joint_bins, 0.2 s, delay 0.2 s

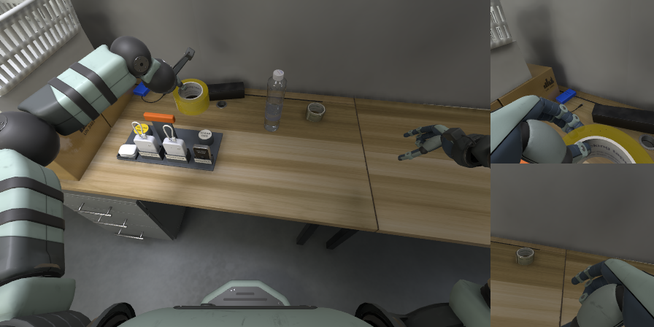R joints 149 21 -48 116 -49 6 5, 475 -403 983, 28 50 -82, 86 -50 -1, 48, tips 12 -2 105, 12 81 105, 5 37 62, -9 34 55. L joints 95 31 93 73 66 37 7, 700 194 989, 46 -36 -82, -61 -79 0, 12, tips 13 -28 104, 20 -51 105, 6 -53 104, -8 -36 47. Torso joints 702. Base. Head 0 56. Camera 127 -2 1423, 55 0 -83, 0 -100 0

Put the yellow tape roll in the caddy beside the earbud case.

128 128 127 128 128 128 127 151 128 128 128 128 128 128 128 128 128 128 128 128 128 128 128 129 129 128 129 0 128 128 128 128 128 128 128 128 128 128 128 128 128 147 163 135 128 128
